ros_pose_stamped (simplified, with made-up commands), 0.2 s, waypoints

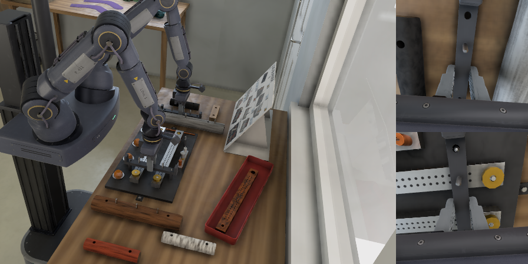R 391 -100 46, 0 0 -100, 0 -100 0, 22. L 390 352 2, 0 0 -100, 0 -100 0, 22. Base. Camera 686 -1027 910, -12 80 -58, 97 21 9
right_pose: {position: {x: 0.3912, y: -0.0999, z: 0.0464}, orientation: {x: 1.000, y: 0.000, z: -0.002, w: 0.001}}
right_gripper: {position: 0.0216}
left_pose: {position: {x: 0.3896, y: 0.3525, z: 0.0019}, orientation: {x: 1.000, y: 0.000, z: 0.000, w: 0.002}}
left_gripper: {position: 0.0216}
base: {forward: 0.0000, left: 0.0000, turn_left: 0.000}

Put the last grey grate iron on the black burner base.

right_pose: {position: {x: 0.3893, y: -0.1003, z: 0.0465}, orientation: {x: 1.000, y: 0.000, z: 0.000, w: -0.004}}
right_gripper: {position: 0.0416}
left_pose: {position: {x: 0.3918, y: 0.3427, z: 0.0519}, orientation: {x: 1.000, y: -0.002, z: 0.001, w: 0.001}}
left_gripper: {position: 0.0000}
base: {forward: 0.0006, left: 0.0003, turn_left: -0.001}
